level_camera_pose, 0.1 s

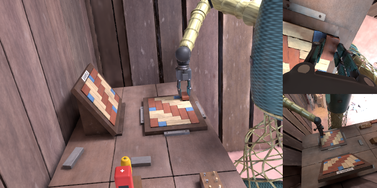R 197 577 1224, 0 100 -1, 100 0 1, 39. Base. Camera 642, -4 42 91, 99 10 0
R549644556500600499600500501039 B500500500

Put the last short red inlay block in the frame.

R549645556500600499600500501029
